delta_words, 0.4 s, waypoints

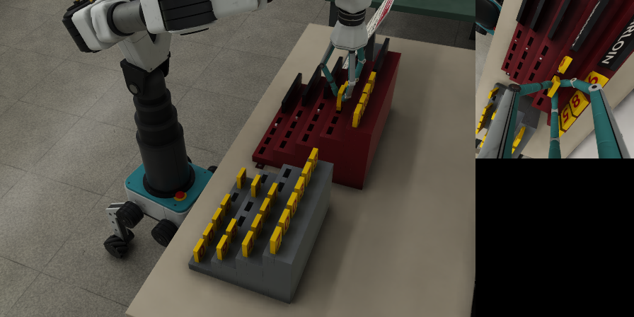R 222 785 1031, 0 100 0, 92 0 -40, 16, tips 0 -12 200, 13 7 200, -13 8 200. Base. Camera 1772, -4 70 72, 100 5 0

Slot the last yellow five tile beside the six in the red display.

R down 7 tipaway 0 close 15t500510497i497493498m502493499 B500500500
